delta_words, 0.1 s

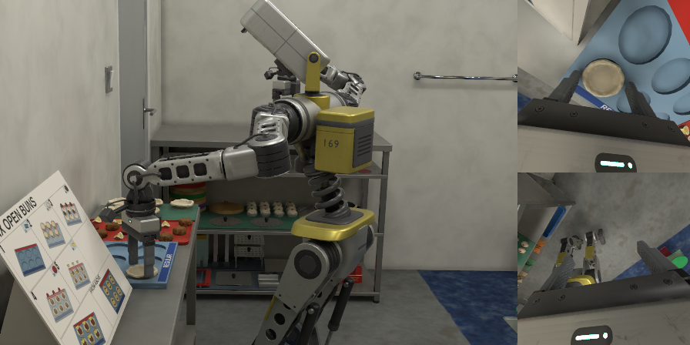R 98 294 2269, 0 100 0, 52 0 85, 110. L -252 534 1445, 0 100 0, -53 0 85, 80. Camera 1429, 1 21 98, 100 -3 0

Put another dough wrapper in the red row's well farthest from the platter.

R right 0 L left 7 up 20 away 23 ccw 1 tipleft 1
